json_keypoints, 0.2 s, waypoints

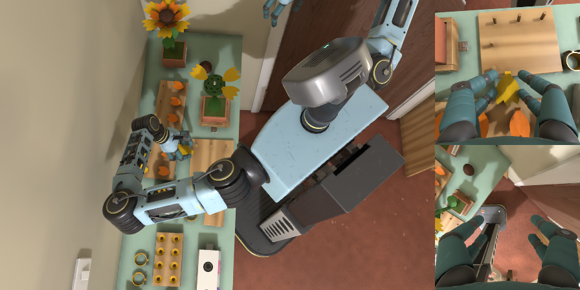R 397 -245 353, 1 0 -100, -1 -100 0, 74, tips 19 -45 131, 19 45 131, -19 45 131, -19 -45 131. L 319 219 47, -36 -33 -87, -68 73 0, 30, tips 19 24 131, 19 -23 131, -19 -25 131, -19 26 131. Base. Camera -39 364 1284, 23 -19 -95, -63 -78 0
{"right": {"points": [396.0, -245.2, 473.2, 398.1, -198.1, 353.2, 396.8, -292.4, 353.2], "thumb": [18.6, -45.4, 130.7], "index": [18.6, 45.1, 131.1], "middle": [-18.6, 44.9, 130.9], "ring": [-18.6, -45.1, 130.7]}, "left": {"points": [362.9, 259.1, 151.3, 302.2, 237.8, 46.9, 336.5, 200.8, 46.7], "thumb": [18.6, 23.9, 130.8], "index": [18.6, -22.8, 130.5], "middle": [-18.6, -25.1, 131.2], "ring": [-18.6, 25.9, 131.0]}, "base": [0.0, 0.0, 0.000]}

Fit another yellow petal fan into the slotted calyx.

{"right": {"points": [396.8, -245.3, 473.3, 397.6, -198.0, 353.2, 397.0, -292.8, 353.4], "thumb": [18.6, -46.2, 130.6], "index": [18.6, 46.0, 131.0], "middle": [-18.6, 45.8, 130.9], "ring": [-18.6, -45.9, 130.7]}, "left": {"points": [365.0, 228.2, 217.8, 316.8, 208.3, 106.9, 356.1, 177.2, 106.7], "thumb": [18.6, 23.8, 130.1], "index": [18.6, -23.4, 130.5], "middle": [-18.6, -23.5, 130.2], "ring": [-18.6, 23.8, 131.0]}, "base": [0.0, 0.1, 0.000]}
